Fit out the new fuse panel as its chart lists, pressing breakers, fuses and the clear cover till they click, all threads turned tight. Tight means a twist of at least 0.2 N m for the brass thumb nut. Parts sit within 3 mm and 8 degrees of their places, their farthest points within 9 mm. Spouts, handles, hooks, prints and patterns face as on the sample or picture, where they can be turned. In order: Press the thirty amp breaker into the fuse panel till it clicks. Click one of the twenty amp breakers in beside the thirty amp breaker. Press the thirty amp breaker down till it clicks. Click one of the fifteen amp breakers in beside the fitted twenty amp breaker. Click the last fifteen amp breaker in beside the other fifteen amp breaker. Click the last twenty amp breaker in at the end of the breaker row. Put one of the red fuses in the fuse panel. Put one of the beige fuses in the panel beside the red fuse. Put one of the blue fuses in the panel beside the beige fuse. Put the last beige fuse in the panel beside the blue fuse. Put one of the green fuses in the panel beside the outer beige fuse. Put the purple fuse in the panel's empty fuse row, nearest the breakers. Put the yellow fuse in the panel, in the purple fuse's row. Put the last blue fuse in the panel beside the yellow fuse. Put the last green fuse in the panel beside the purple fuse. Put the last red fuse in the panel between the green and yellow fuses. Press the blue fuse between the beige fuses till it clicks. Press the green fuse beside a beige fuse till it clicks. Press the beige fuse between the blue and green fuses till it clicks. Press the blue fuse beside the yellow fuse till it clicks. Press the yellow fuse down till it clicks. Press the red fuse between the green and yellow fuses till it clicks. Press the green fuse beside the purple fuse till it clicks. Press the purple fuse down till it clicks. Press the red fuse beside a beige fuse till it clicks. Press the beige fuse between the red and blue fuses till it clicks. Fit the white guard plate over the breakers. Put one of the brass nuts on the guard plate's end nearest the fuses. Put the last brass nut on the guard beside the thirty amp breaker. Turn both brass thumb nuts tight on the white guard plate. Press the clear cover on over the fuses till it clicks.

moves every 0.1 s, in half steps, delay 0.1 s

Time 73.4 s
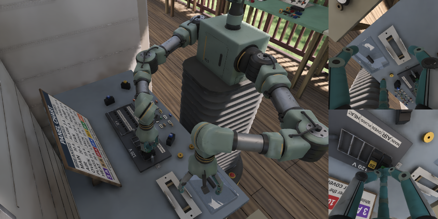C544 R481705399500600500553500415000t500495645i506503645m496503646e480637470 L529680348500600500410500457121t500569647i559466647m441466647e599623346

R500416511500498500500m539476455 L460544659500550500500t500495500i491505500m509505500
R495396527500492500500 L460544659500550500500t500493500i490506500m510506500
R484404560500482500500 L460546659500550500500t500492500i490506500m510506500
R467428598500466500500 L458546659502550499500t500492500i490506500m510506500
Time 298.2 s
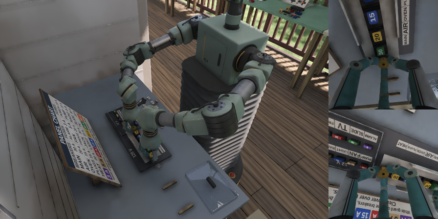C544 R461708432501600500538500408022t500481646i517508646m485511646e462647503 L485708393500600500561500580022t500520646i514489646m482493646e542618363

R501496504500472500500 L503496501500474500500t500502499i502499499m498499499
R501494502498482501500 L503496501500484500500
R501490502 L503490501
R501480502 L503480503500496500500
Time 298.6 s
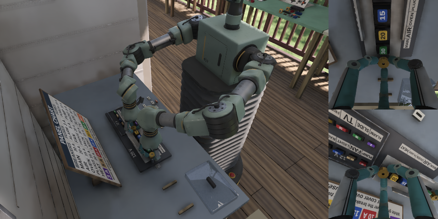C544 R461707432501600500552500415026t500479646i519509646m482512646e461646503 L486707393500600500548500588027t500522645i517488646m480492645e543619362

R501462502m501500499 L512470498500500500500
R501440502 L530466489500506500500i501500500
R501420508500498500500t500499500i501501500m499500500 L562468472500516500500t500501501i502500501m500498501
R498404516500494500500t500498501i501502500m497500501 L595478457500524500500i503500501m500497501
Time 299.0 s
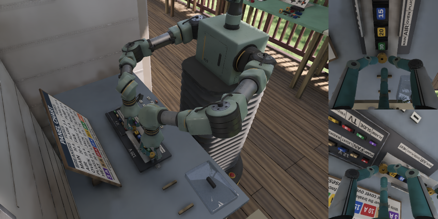C544 R461701432500600500553499415025t500480645i519509646m483512645e460643503 L488703391500600500549500587027t500522645i517488645m480492645e545617361

R490406542500482500500i501503500e480444531 L622488445500532500500t500501501
R480422578500464500500t500498501 L635494438500534500500t500501501
R471448614500446500500 L639496437499536498500
R463472640500434500500m499500500 L639496438499536498500i501500500
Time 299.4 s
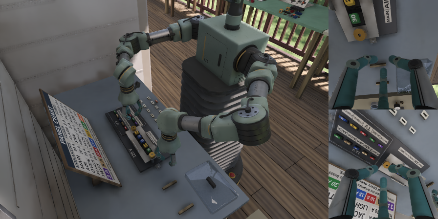C544 R459688440500600500563500422029t500478646i520511646m481512646e457634509 L507702382499600500563500578030t500524647i520488646m480489646e561614353

R460488654502428499500t500499500 L638496441499536498500e647512465
R460494659502426499500 L639498438500536500500e657520474
R459496657500426500500 L637502439500536500500m499499500e663536485
R459498657500426500500 L633512439500534500500
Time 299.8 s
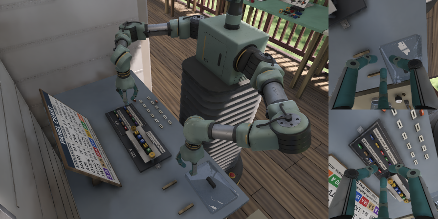C544 R452686464500600500588500452031t500477647i520511646m480512646e454629531 L529701372499600500577500564031t500524647i520488646m480489646e586614346

R459500657500426500500 L611526449499530498500
R460498659502426499500 L579540466499522498500
R458498659502426499500 L544540481
R457500658501424497500 L521528492
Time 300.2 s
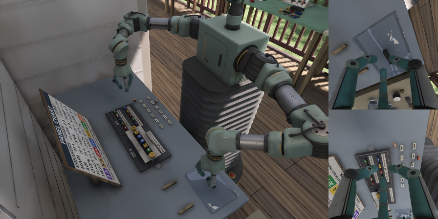C544 R445685488500600500600500491031t500476647i520511646m480512646e456625556 L546706364499600501586500551032t500524647i520488646m479488646e608620346

R457498658499424498500
R459498657500424500500 L503502501
R463498645500432500500
R471500620500442500500
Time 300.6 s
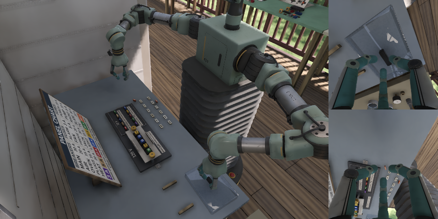C544 R438686514500600500595500532031t500476647i520511646m480512646e464622576 L547709363500600500587500550032t500524647i520488646m479488646e610621347

R481502584500458500500
R489502549
hold
hold
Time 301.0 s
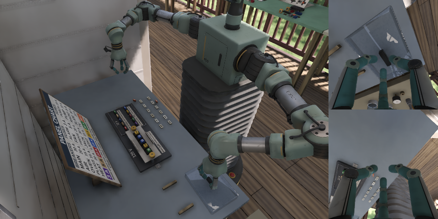C544 R435686527501600500585499552031t500476647i520512646m480512646e471621587 L547709363500600500587500550032t500524647i520488646m479488646e610621347

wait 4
R502496499
L502498499
hold
hold
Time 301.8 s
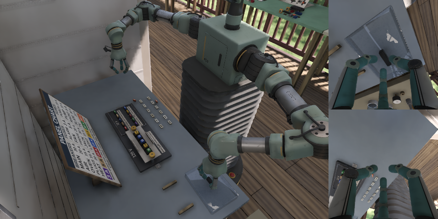C544 R434686527501600500585500553031t500476647i520512646m480512646e471621587 L547709363500600500587500550032t500524647i520488646m479488646e609621347

hold
L502508499
L502520499
L502528499
L502528499
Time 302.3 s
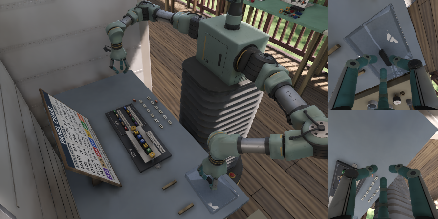C544 R435686527501600500585500553031t500476647i520512646m480512646e471621587 L547710363500600500587500550032t500524647i520488646m479488646e609622346

L502520499
hold
hold
R503498501
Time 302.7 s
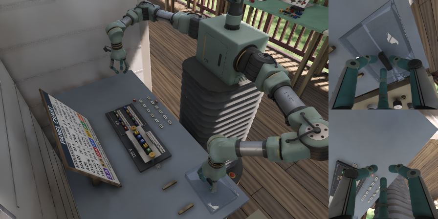C544 R434686527501600500585500553031t500476647i520512646m480512646e471621587 L547714362500600500587500550032t500524647i520488646m479488646e608623346

L503498501
hold
Lt500494499i497502500m504502500
hold
Lt500495500i497502500
Lt500501500i496502500m504502500
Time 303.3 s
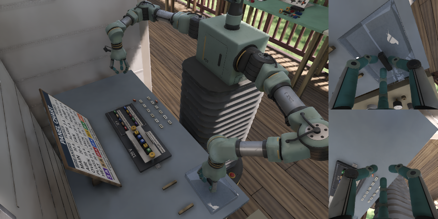C544 R435686527501600500585500553031t500476647i520512646m480512646e471621587 L547714362500600500587500550026t500520646i519489646m481489646e608623346

Li496502500m504502500
Li496503500
Li496503500m504503500
Li496503500m504503500
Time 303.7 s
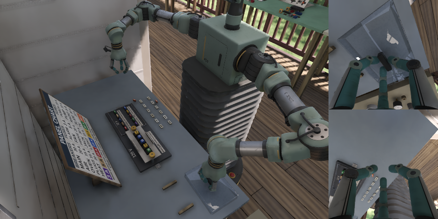C544 R435686527501600500585500553031t500476647i520512646m480512646e471621587 L547714362500600500587500550021t500521646i515491647m485491647e608623346

Li496503500m504503500
L503500501i495503500m505503500
Li495503500m500500499
Li494503499
